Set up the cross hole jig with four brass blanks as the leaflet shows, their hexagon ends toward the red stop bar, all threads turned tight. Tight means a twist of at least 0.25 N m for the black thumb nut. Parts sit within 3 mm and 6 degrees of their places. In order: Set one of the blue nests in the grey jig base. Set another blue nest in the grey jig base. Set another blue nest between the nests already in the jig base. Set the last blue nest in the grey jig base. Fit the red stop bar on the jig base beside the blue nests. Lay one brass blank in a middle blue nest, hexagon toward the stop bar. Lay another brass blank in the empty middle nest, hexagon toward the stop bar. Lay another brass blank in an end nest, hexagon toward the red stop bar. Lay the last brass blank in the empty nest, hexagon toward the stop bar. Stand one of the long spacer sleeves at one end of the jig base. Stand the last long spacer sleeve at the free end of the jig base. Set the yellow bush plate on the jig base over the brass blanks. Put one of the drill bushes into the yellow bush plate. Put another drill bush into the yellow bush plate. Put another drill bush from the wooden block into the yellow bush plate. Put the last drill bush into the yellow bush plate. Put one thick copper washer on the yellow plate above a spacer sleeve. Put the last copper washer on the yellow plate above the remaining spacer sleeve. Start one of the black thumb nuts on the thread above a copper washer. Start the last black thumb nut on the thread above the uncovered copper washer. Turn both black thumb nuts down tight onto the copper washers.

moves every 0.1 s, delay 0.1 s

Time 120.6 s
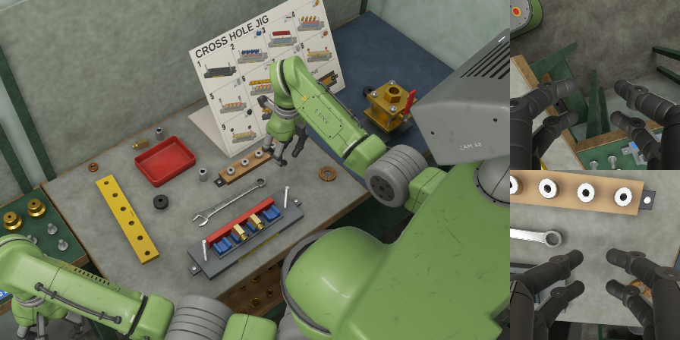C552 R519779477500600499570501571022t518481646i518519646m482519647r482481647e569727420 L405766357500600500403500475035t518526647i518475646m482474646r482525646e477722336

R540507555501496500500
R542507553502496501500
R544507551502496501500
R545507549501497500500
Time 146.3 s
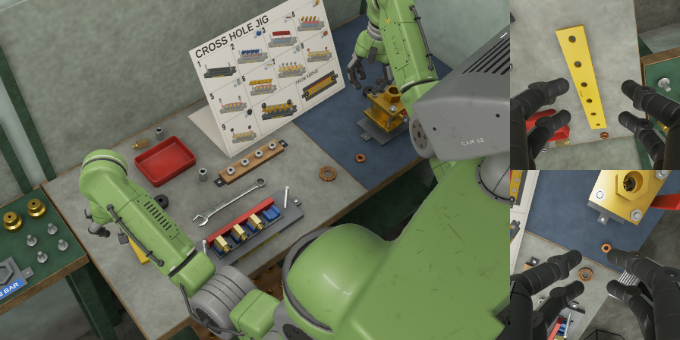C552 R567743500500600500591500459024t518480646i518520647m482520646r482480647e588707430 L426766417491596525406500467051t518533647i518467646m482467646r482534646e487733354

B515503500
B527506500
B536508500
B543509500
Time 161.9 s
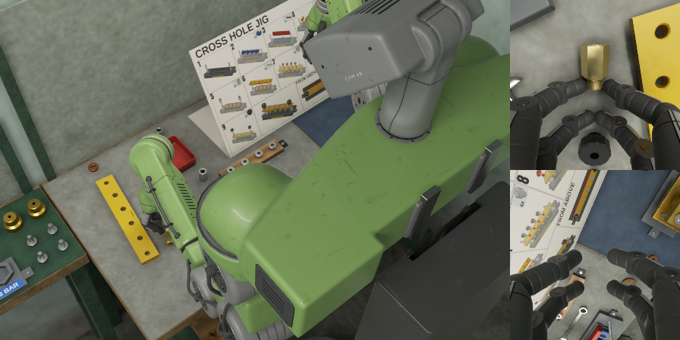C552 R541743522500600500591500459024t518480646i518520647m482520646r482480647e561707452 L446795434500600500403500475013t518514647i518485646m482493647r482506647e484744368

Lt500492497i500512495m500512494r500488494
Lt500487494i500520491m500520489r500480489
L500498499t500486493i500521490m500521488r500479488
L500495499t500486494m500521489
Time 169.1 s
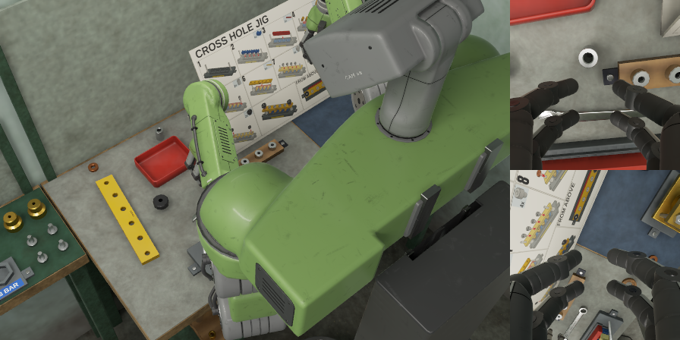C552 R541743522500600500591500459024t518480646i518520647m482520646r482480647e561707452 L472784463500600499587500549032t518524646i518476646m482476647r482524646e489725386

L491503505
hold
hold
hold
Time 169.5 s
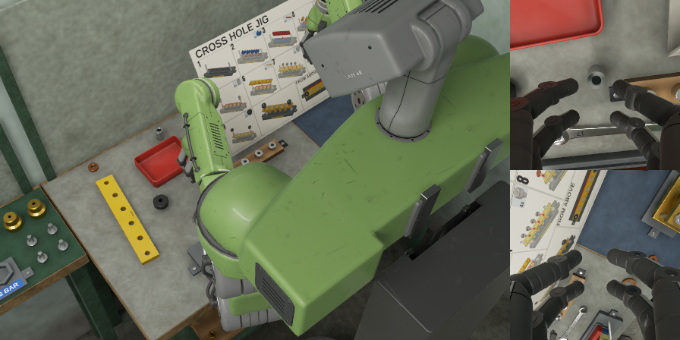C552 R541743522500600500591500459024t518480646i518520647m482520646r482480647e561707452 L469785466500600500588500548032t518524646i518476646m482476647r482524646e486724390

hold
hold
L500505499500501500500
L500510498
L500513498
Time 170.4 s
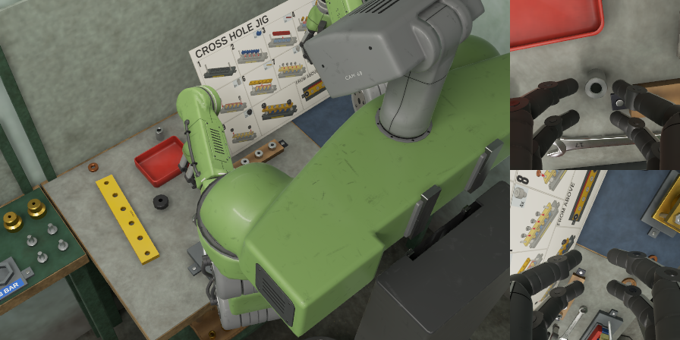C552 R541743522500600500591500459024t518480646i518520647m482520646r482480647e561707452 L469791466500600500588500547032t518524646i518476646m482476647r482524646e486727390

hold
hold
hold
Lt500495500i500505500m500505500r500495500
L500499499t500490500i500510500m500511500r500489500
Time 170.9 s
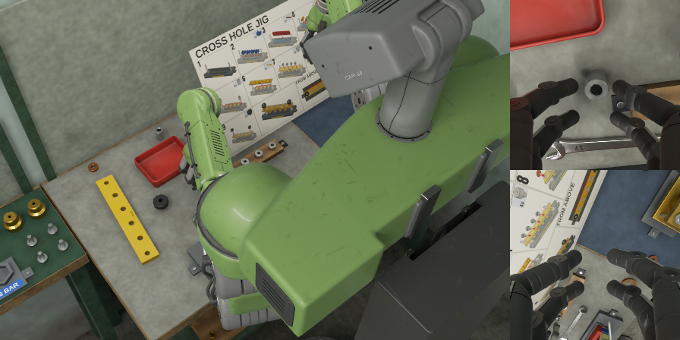C552 R541743522500600500591500459024t518480646i518520647m482520646r482480647e561707452 L469792466500600500588500547032t518524646i518476646m482476647r482524646e486727390

Lt500492500i500508500m500508500r500492500
Lt500497499i500506498m500506498r500494498
Lt500494497i500511496m500510496r500490496
Lt500489496i500516494m500515494r500486494
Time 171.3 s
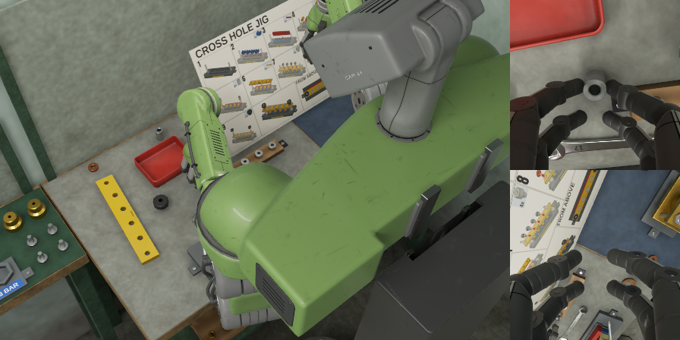C552 R541743522500600500591500459024t518480646i518520647m482520646r482480647e561707452 L469792466500600500588500547018t518517646i518482646m482485646r482516646e486727390

L500495498t500489496m500512495
L500487498t500489496r500493497
L507482496500496500500t500489496i500515494m500506498r500494498
L521482491500488500500
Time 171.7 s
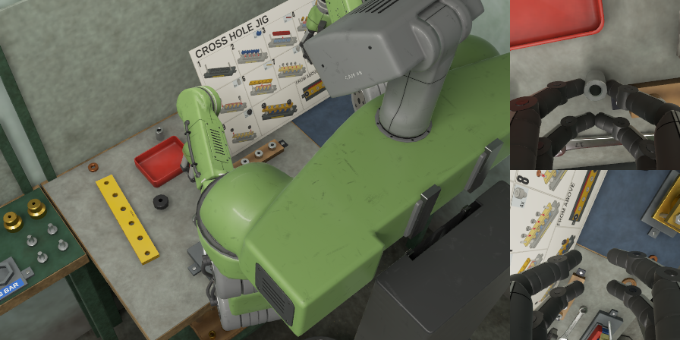C552 R541743522500600500591500459024t518480646i518520647m482520646r482480647e561707452 L469789465500600500588500548016t518516646i518484646m482494642r482507642e487726389

L536481486500480500500
L546477482500475500500
L551474480500472500500
L553474480499471499500
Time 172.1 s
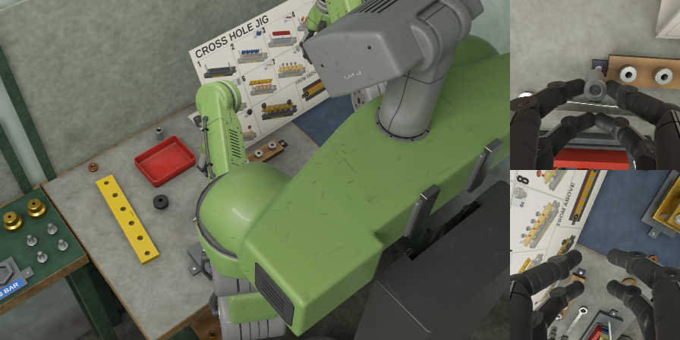C552 R541743522500600500591500459024t518480646i518520647m482520646r482480647e561707452 L485780460499600501569500572016t518516646i518484646m482494643r482507643e494727381

L553474481499470499500
L552474481499470500500
L550477481499472500500
L546483482500475499500
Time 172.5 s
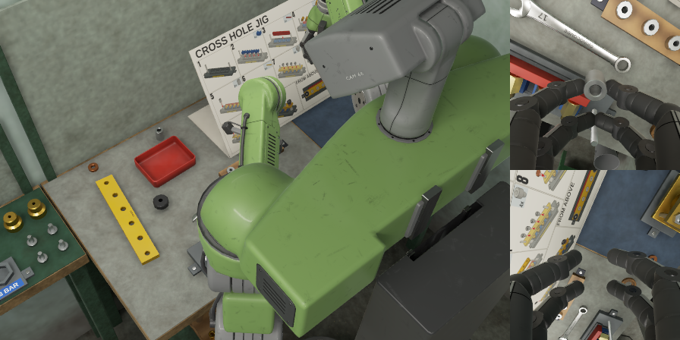C552 R541743522500600500591500459024t518480646i518520647m482520646r482480647e561707452 L505770452499600500537500593016t518516646i518484646m482494643r482507643e500726377

Re500501501 L538491485500479499500e510496494
L527499489499484499500e507498497
L515503494499491499500e504501500
L506503497e501502501
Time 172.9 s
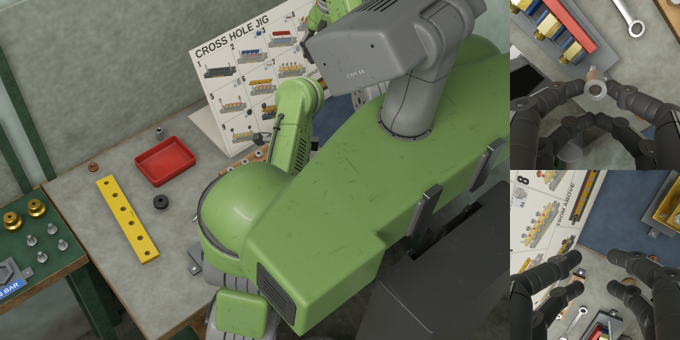C552 R541743522500600500591501459024t518480646i518520647m482520646r482480647e561707452 L521766446500600500507500600016t518516646i518484646m482494643r482507643e504725374

Le500500501
L499499498500500500500
hold
L500499498
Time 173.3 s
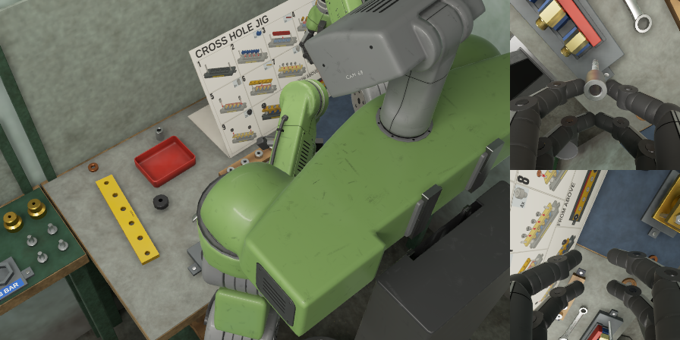C552 R541743522500600500591500459024t518480646i518520647m482520646r482480647e561707452 L523767446500600500504500600016t518516646i518484646m482494643r482507643e504726374

hold
L500500499
L500503499
L500506499
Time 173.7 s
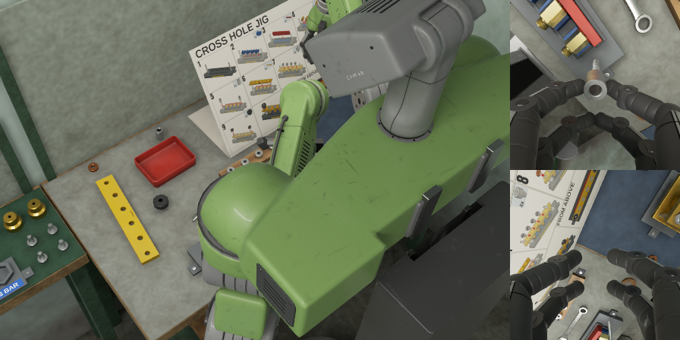C552 R541743522500600500591500459024t518480646i518520647m482520646r482480647e561707452 L523767446500600500504500600016t518516646i518484646m482494643r482507643e504726374

L500509499
L500513499
L500519499
L500527498
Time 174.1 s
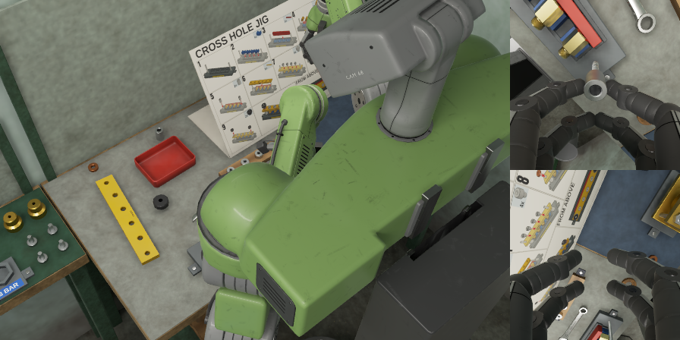C552 R541743522500600500591500459024t518480646i518520647m482520646r482480647e561707452 L523771446500600500504500600016t518516646i518484646m482494643r482507643e504728374

L500530498501500500500
L499529498
L500523498
L500516498
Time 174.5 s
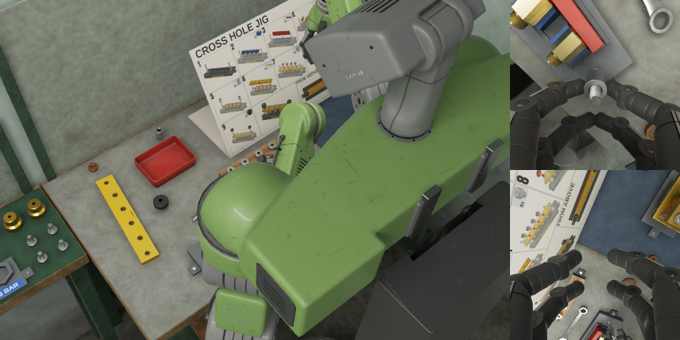C552 R541743522500600500591500459024t518480646i518520647m482520646r482480647e561707452 L523783446500600500504500600016t518516646i518484646m482494643r482507643e504735372

L500508499
L500503499
hold
hold
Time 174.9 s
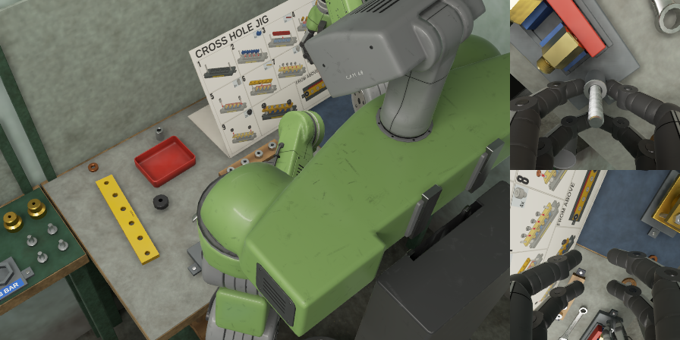C552 R541743522500600500591500459024t518480646i518520647m482520646r482480647e561707452 L523788446500600500504500600016t518516646i518484646m482494643r482507643e504737372

Lt500494498i500508498m500503499r500497499
L499499498t500499500i500501500m500501500r500499500
Lt500501500i500499500m500499500r500501500
Lt500502500i500499500m500498500r500502500
L500499499t500502500i500498500m500498500r500502500
L500498499t500503500i500497500m500497500r500503500
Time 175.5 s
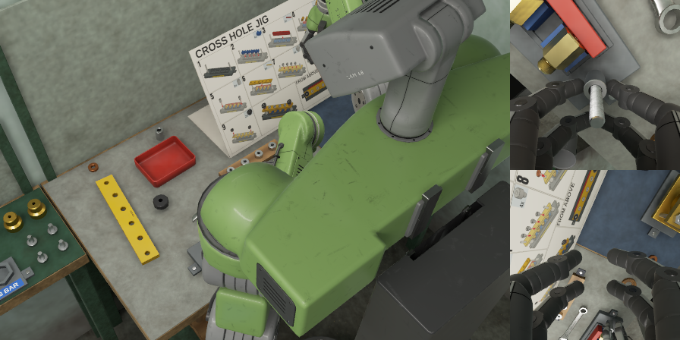C552 R541743522500600500591500459024t518480646i518520647m482520646r482480647e561707452 L523788446500600500504500600020t518518646i518482646m482493643r482508643e504737372

L500491499t500506500i500493500m500488502r500511502
L501483499m500487502r500513502
L501475499i500497500m500488502r500511502
L498469500500499500500i500499500r500507502
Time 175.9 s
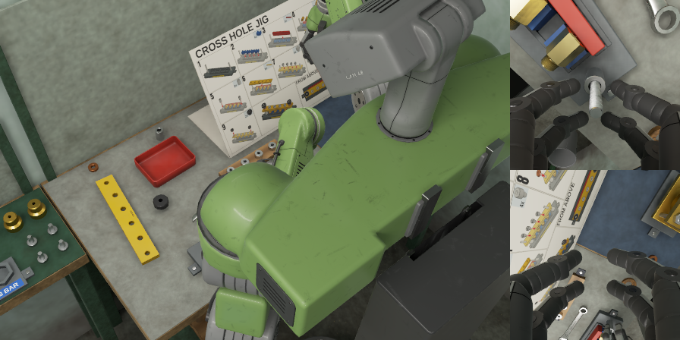C552 R541743522500600500591500459024t518480646i518520647m482520646r482480647e561707452 L523784446500600500504500600031t518523646i518477646m482484645r482517645e504736372

L489466505500493498500m500496501
L478466513500486497500r500502501
L464474523500476495500
L453486530501469493500m500499500r500501500
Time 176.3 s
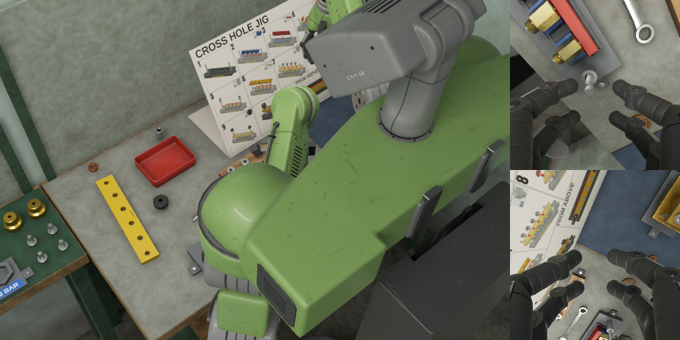C552 R541743522500600500591501459024t518480646i518520647m482520646r482480647e561707452 L518771449502600501493499600033t518524646i518476646m482477646r482523647e503729375

L446499533503465492500
L444506534504463493500
L445509534505462493500e477507517
L445510534507462494500
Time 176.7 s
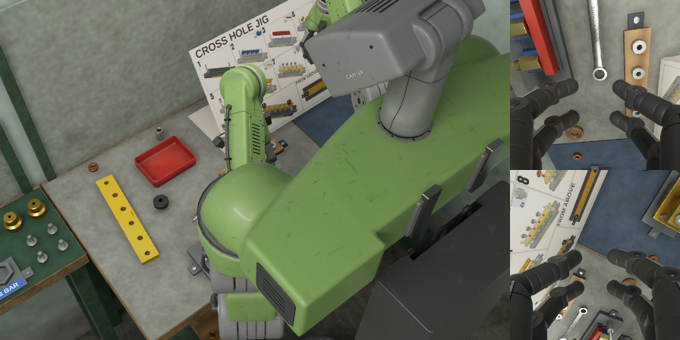C552 R541743522500600500591500459024t518480646i518520647m482520646r482480647e561707452 L497769464512599507446501584033t518524646i518476646m482476646r482524647e494730386

L446510534508463495500
L446510534509463497500
L446511534509462498500
L447511535510462498500
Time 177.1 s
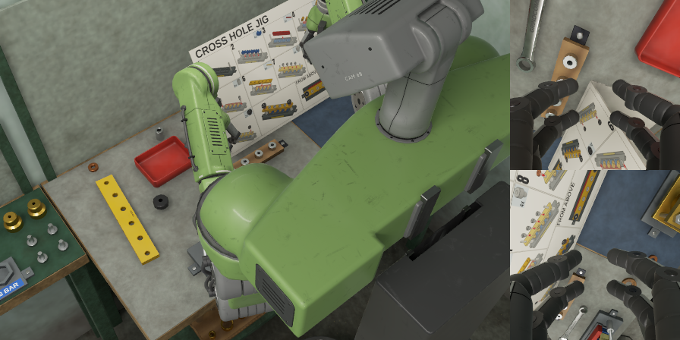C552 R541743522500600500591501459024t518480646i518520647m482520646r482480647e561707452 L473773480512597523410501543033t518524646i518476646m482476646r482524647e485732393

L447510535510463500500
L448510534510463501500
L452510532510465502500
L458511529509469503500
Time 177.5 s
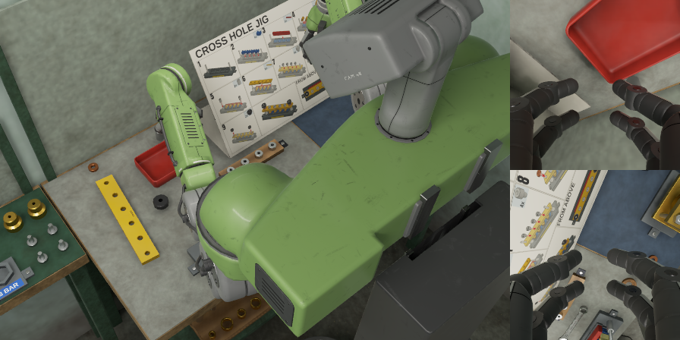C552 R541743522500600500591501459024t518480646i518520647m482520646r482480647e561707452 L450778496496593537401501489033t518524646i518476646m482476646r482524647e478730400

L469510522507477503500
L481508514505485503500
L492504506503492502500
L499501501
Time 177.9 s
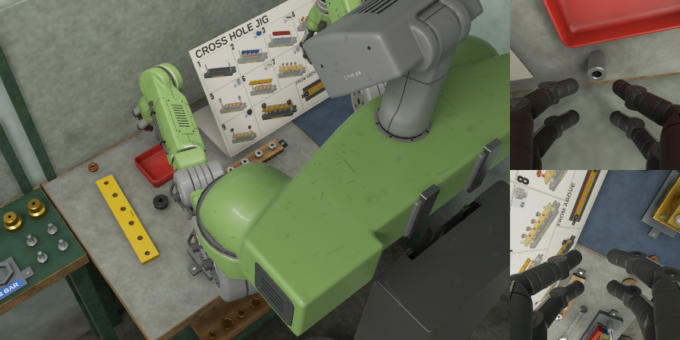C552 R541743522500600500591500459024t518480646i518520647m482520646r482480647e561707452 L435782506480589541411501455033t518524646i518476646m482476646r482524647e474724407

hold
hold
hold
hold
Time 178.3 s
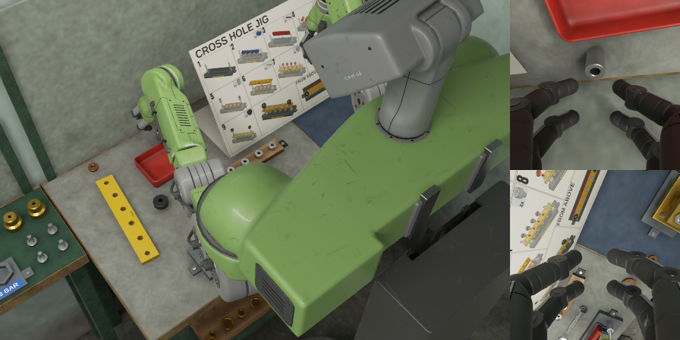C552 R541743522500600500591500459024t518480646i518520647m482520646r482480647e562707452 L434783507478588542412500453033t518524646i518476646m482476646r482524647e474724408

L500505498
L500510498
L500512498
L500511498
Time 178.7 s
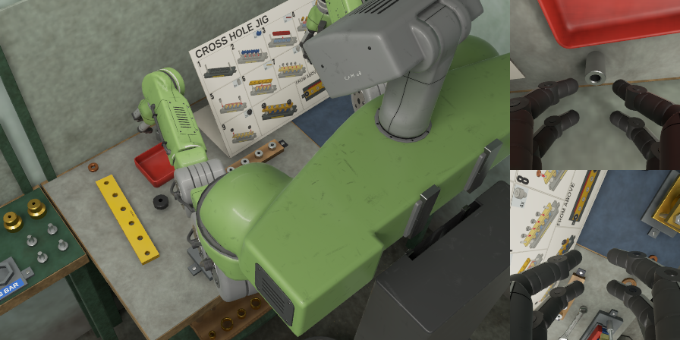C552 R541743522500600500591500459024t518480646i518520647m482520646r482480647e561707452 L434786507478588542412500453033t518524646i518476646m482476646r482524647e474724408

L500508498499500500500
L500505498
hold
hold
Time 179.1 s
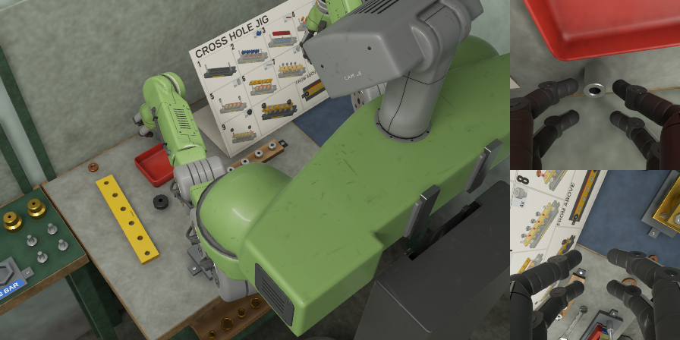C552 R541743522500600500591500459024t518480646i518520647m482520646r482480647e561707452 L434790507478589541412500453033t518524646i518476646m482476646r482524647e474724409

hold
L500499498
Lt500498500i500502500m500502500r500497500
Lt500492500i500508500m500508500r500492500
Lt500489500i500512500m500511500r500489500
Lt500497499i500504499m500504499r500496499
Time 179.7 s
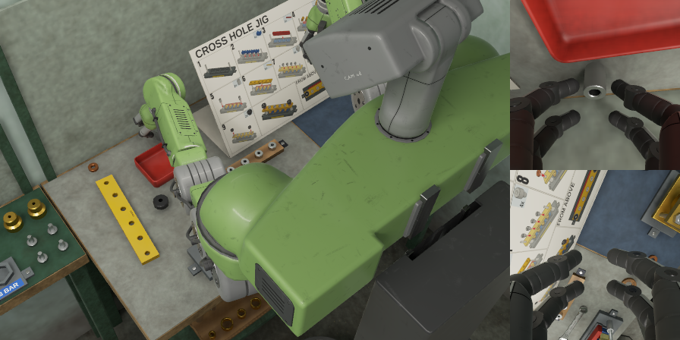C552 R541743522500600500591500459024t518480646i518520647m482520646r482480647e561707452 L434790507478589541412500453027t518521646i518478646m482478646r482522647e474724409

Lt500495498i500509497m500508497r500491497
Lt500491496i500514494m500512495r500487494
L500497498t500489496i500515494m500513495r500486494
L500488498t500489496i500515494m500510496r500490496
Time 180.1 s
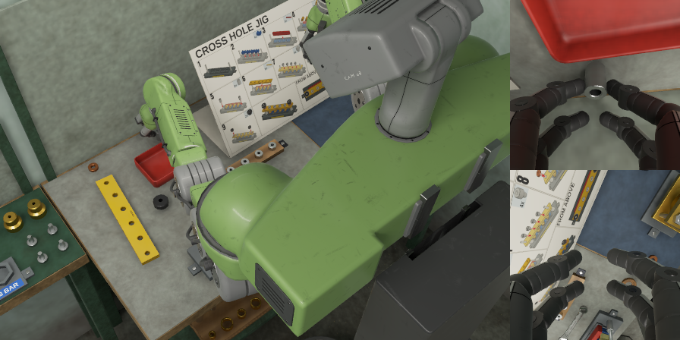C552 R541743522500600500591500459024t518480646i518520647m482520646r482480647e561707452 L434790507478589541412500453017t518516646i518484646m482492643r482507643e474724409

L501477496501499500500t500489496m500506498
L506471484501492501500i500516494
L513470469500483500500
L521479453500472500500
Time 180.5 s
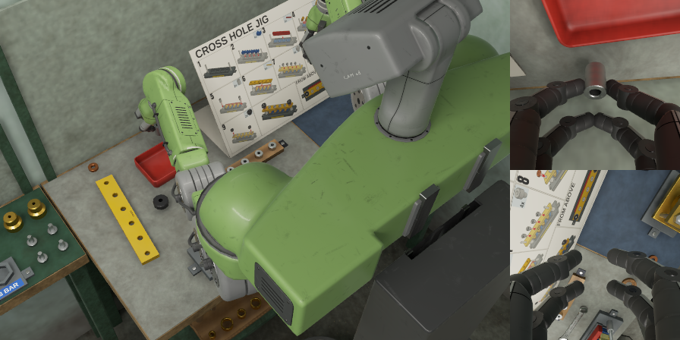C552 R541744522500600500591500459024t518480646i518520647m482520646r482480647e562707452 L435782504476588540414500449016t518516646i518484646m482493643r482506642e476727405

L526490442500465500500
L526499440499464500500
L523503445499466500500
L517505459499474500500
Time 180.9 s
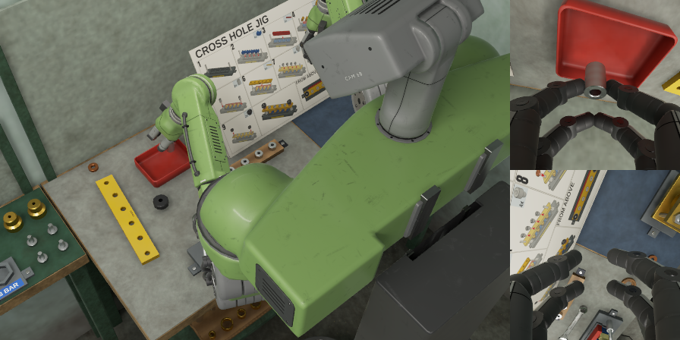C552 R541743522500600500591500459024t518480646i518520647m482520646r482480647e561707452 L446776479459588524451501413016t518516646i518484646m482493643r482506642e488740389

L511505472499482500500
L505503485499490500500
hold
hold
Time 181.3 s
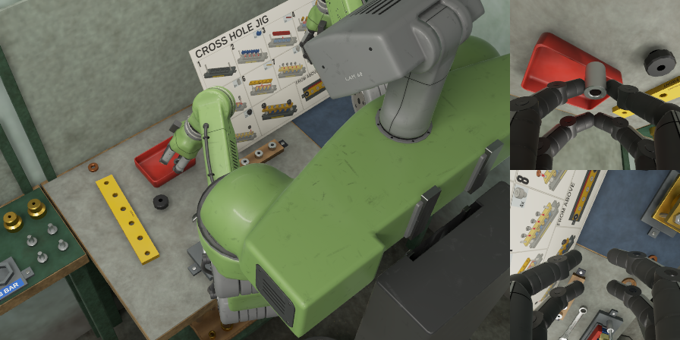C552 R541743522500600500591500459024t518480646i518520647m482520646r482480647e561707452 L449778469455588514471500404016t518516646i518484646m482493643r482506642e490742386

hold
B499500500
B491504500
B478511500
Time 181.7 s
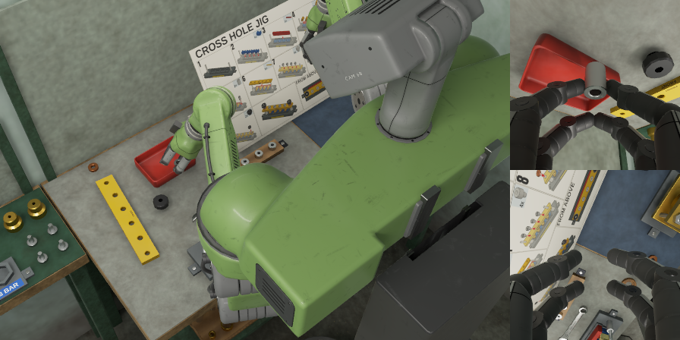C552 R541744522500600500591500459024t518480646i518520647m482520646r482480647e562707452 L449778468455588513471500404016t518516646i518484646m482493643r482506642e490741386

B465518500
B459521500
B461520500
B472514500
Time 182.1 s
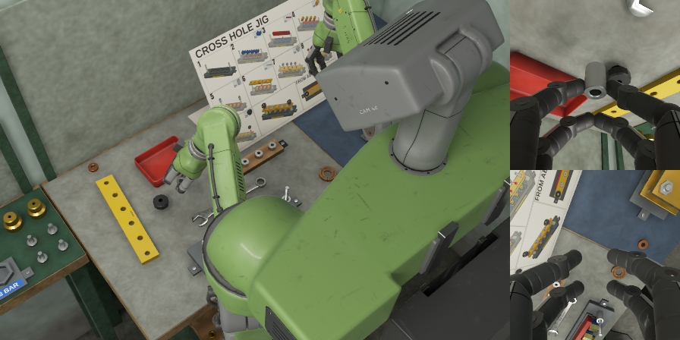C552 R544743505500600500591501459024t518480646i518520647m482520646r482480647e565707437 L453778451455588513471500404016t518516646i518484646m482493643r482506642e493742371

B488506500
hold
hold
hold
